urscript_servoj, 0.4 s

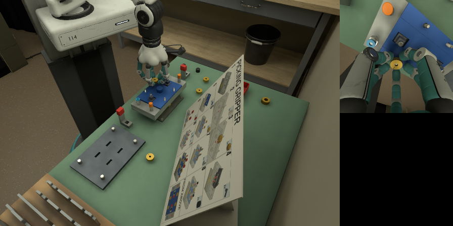R joints -29 20 143 1 18 117, 333 155 85, -1 0 -100, 3 -100 0, 29, tips 0 -22 146, 22 -7 146, 13 18 146, -13 18 147, -22 -7 146. Torso joints 775. Base. Camera 938 -186 636, -57 38 -73, 57 82 -2
servoj([-0.5095, 0.3437, 2.4948, 0.0133, 0.3063, 2.0361])
rq_move(208)
set_thumb([0.000, -0.022, 0.146])
set_index([0.022, -0.007, 0.146])
set_middle([0.013, 0.018, 0.146])
set_ring([-0.013, 0.018, 0.147])
set_little([-0.022, -0.007, 0.146])
set_torso([0.775])
set_base([0.000, 0.000, 0.0000])

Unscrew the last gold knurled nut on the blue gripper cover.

servoj([-0.5130, 0.3435, 2.4982, 0.0033, 0.3001, 2.2277])
rq_move(229)
set_thumb([0.000, -0.017, 0.146])
set_index([0.017, -0.006, 0.147])
set_middle([0.010, 0.013, 0.146])
set_ring([-0.010, 0.014, 0.147])
set_little([-0.015, -0.005, 0.146])
